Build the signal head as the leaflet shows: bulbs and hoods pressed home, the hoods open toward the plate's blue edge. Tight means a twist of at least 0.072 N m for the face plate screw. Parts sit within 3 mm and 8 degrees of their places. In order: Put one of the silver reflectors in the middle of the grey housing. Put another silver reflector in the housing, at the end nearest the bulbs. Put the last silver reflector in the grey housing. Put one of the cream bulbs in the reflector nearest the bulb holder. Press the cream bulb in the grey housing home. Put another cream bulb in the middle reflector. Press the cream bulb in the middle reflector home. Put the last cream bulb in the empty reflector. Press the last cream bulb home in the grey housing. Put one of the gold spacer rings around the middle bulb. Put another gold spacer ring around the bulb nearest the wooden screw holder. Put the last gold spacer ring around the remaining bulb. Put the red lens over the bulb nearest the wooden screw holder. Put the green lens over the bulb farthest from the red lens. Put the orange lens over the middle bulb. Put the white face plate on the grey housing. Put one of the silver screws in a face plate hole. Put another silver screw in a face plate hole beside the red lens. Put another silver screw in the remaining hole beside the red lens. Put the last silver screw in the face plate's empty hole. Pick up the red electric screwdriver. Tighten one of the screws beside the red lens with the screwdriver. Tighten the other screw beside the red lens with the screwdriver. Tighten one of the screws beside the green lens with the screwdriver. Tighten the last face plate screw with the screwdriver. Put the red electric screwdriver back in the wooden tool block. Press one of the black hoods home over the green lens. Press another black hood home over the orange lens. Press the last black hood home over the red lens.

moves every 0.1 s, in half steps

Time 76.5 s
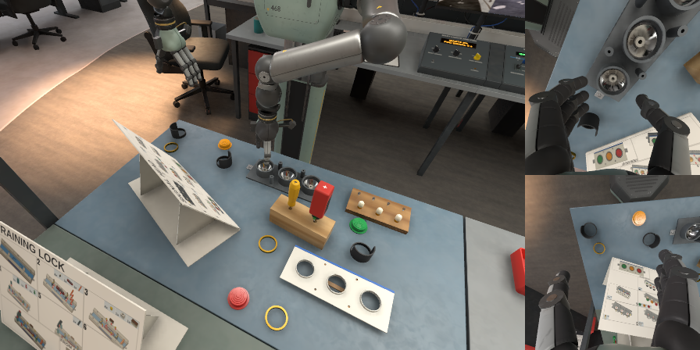C547 R430609467500600500590500456126t500425645i523574647m500574647r477574647e402516531 L508662428500600500507500400073t500546645i523453647m500455647r477453647e569556409

Lt500523502i500452490m500475501r500457493
Lt500526499i500458488m500474499r500456487
Lt500518498i500469486r500467486
Lt500512497i500482488r500480488
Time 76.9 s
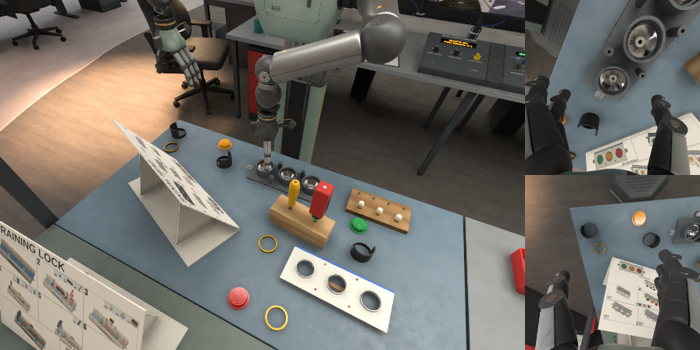C547 R430609467500600500590500456126t500425645i523574647m500574647r477574647e402516531 L508662428500600500507500400126t500571646i523406636m500428647r477405635e569556409

Li500489492m500497499r500489492
hold
L504498500t500499500m500501500
L521496492t500495500i500499499m500505500
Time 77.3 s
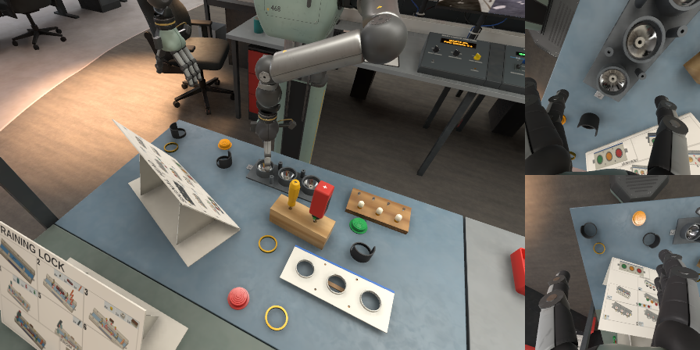C547 R430609467500600500590500456126t500425645i523574647m500574647r477574647e402516531 L508662428500600500507500400126t500574645i523398629m500427647r477398630e570556409

L542496480t500491500m500508500
L568494466t500490500m500510500
L590494455t500490499m500510499
L604492448t500492500m500511500
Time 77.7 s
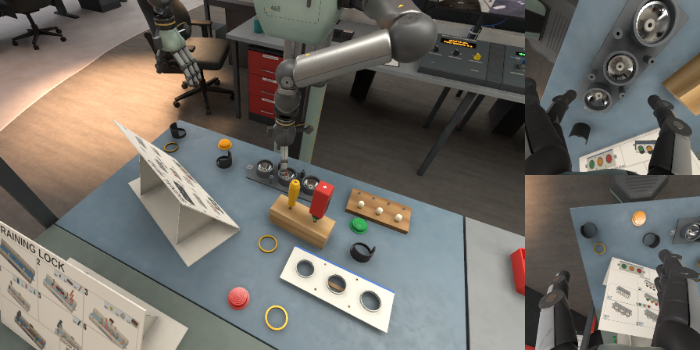C547 R430609466500600500590500456126t500425645i523574647m500574647r477574647e402516531 L524661420500600500507500400105t500563645i523398629m500440647r477397629e584555407

L613492443t500493500m500511500e609480507
L613490443t500494500m500511500e606478513
L614490442t500494500m500511500
L613492443t500493500m500511500
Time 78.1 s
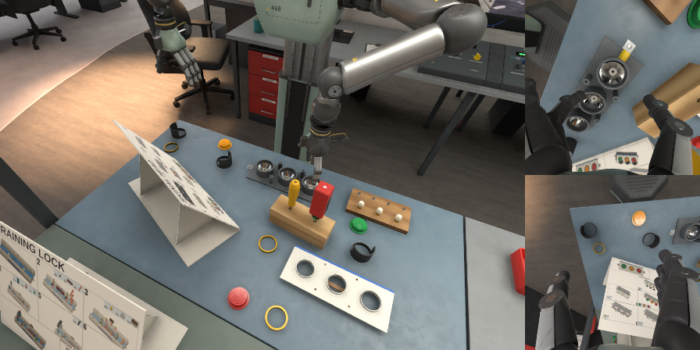C547 R430609466500600500590500456126t500425645i523574647m500574647r477574647e402516531 L549659406500600501507501400085t500556645i523398629m500453647r477397629e610551410

L613492443499500498500t500492500m500511500
L614492442t500492500m500512500
L613490443t500491500m500512500e574488538
L611490444t500491500m500512500e564490537
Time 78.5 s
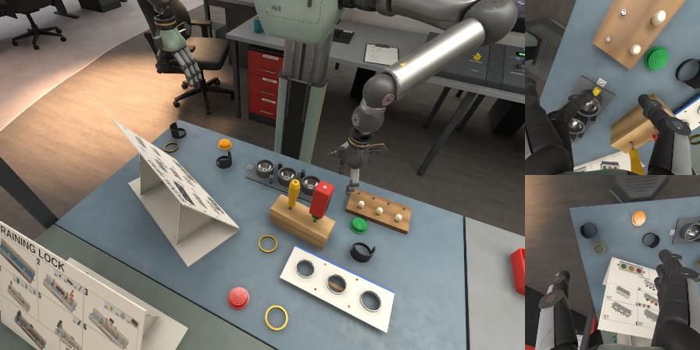C547 R430609466500600500590500456126t500425645i523574647m500574647r477574647e402516531 L571658395500600501507501400067t500549646i523398629m500464647r477397629e630549419

L613490443t500491500m500512500e557496537
L613494443t500492499m500506499e550506534
Re501502494 L610496442t500491499m500505499e538512530
L609502445t500490500m500502500
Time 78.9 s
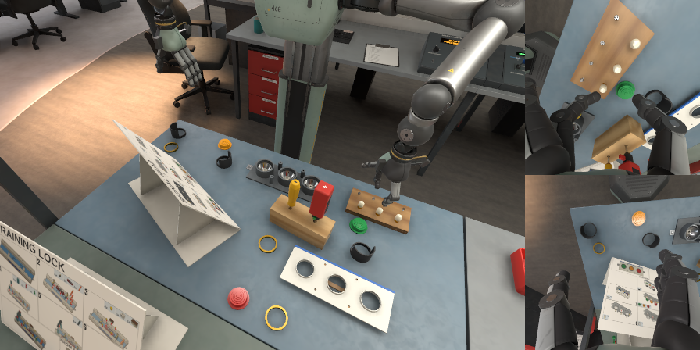C547 R430609466500600500590500456126t500425645i523574647m500574647r477574647e402516531 L599657380500600501507501400045t500538645i523398629m500475646r477397629e641550427

L604512448t500489500
L581524460t500495500
L555534475t500497499i500501501m500507498r500502501
L526538486t500498500i500499500m500501500r500500499
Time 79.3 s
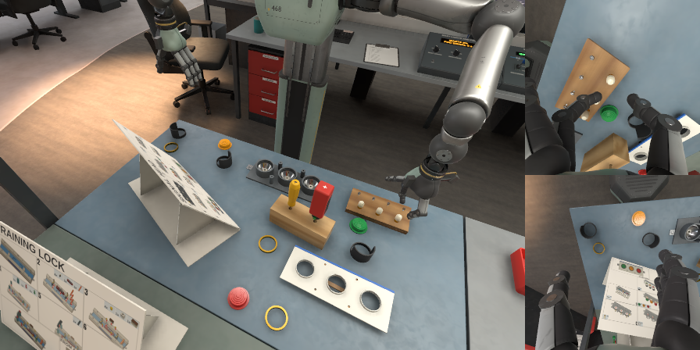C547 R430609466500600500590500456126t500425645i523574647m500574647r477574647e402516531 L615663372500600501507501400035t500531645i523398629m500478646r477399630e643552429

L508538497t500495500r500499499
L499522503m500497501
Lt500499500m500501500r500499500
Lt500496499i500501501m500507498r500503503
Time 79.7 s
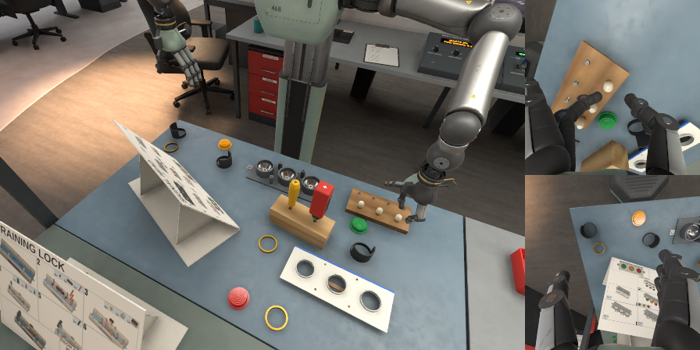C547 R430609466500600500590500456126t500425645i523574647m500574647r477574647e402516531 L615668371500600501507501400033t500527645i523398630m500477647r477397628e641554427

Lt500498500i500499499m500499500r500501501
hold
Lr500499499
Li500498498
hold
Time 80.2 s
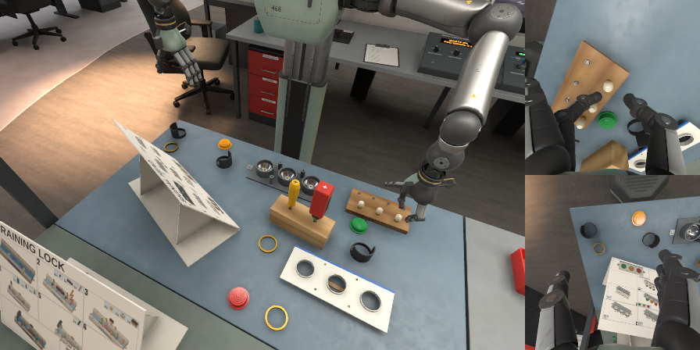C547 R430609466500600500590500456126t500425645i523574647m500574647r477574647e402516531 L615668371500600500507500400031t500526645i523399631m500477646r477398629e642554427

hold
hold
hold
L498496504
L496496505
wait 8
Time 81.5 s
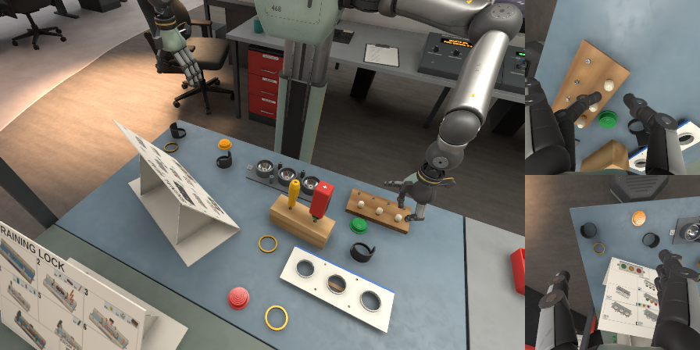C547 R430609466500600500590500456126t500425645i523574647m500574647r477574647e402516531 L615667372500600500507500400031t500526645i523399631m500476646r477397629e642554427

L500514507
L499532513
L499538510
L500534504
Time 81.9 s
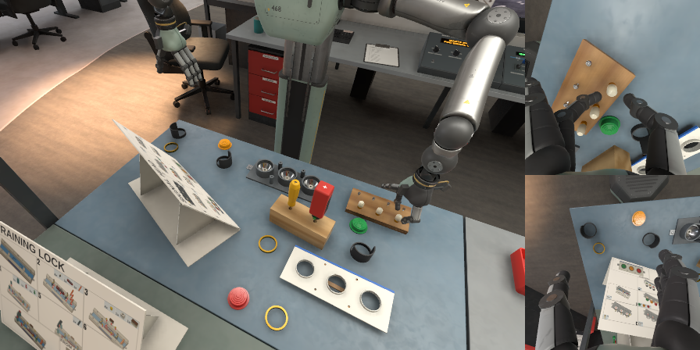C547 R430609466500600500590500456126t500425645i523574647m500574647r477574647e402516531 L615673373500600500507500400031t500526645i523399631m500476646r477397629e641556427

L499520503
hold
hold
hold
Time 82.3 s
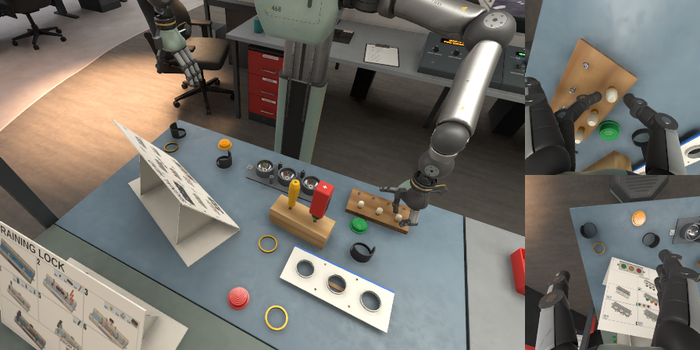C547 R430609466500600500590500456126t500425645i523574647m500574647r477574647e402516531 L615676373500600500507500400031t500526645i523399631m500476646r477397629e640557426

L499498503t500497500i500498498m500503500
L499500503t500495500m500505500
hold
Lt500495500m500505500
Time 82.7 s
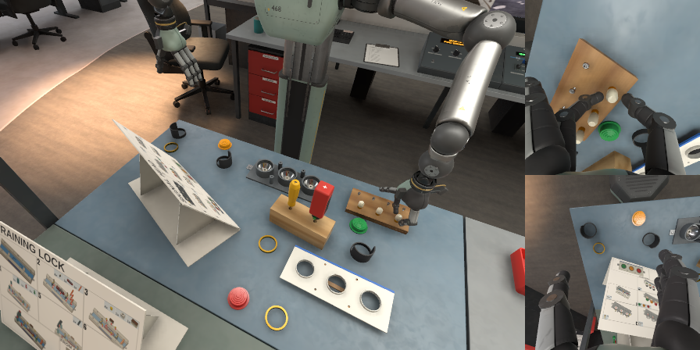C547 R430609466500600500590500456126t500425645i523574647m500574647r477574647e402516531 L615676373500600500507500400024t500522645i523400631m500480646r477397629e640558426

Lt500495500m500505500
Lt500495500m500505500
Lt500495500m500505500
Lt500495500m500505500
